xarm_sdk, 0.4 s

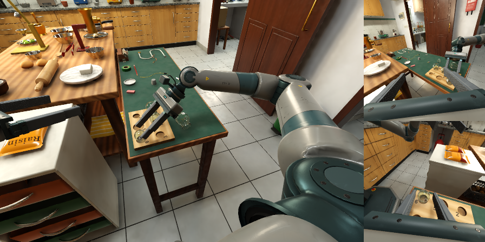R 543 -141 64, 4 79 -62, 100 -6 -1, 56. L 611 54 217, 47 -82 -33, -86 -51 4, 128. Camera 124 -46 488, 61 -40 -69, -55 -84 0
right.set_servo_cartesian([543.3, -141.0, 63.5, -179.3, -52.0, 86.3])
right.set_gripper_position(371)
left.set_servo_cartesian([611.1, 54.3, 216.9, 172.6, -70.6, -52.3])
left.set_gripper_position(850)

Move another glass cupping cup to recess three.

right.set_servo_cartesian([543.4, -127.0, 37.9, -179.4, -52.1, 86.2])
left.set_servo_cartesian([610.9, 54.3, 217.1, 172.7, -70.7, -52.4])
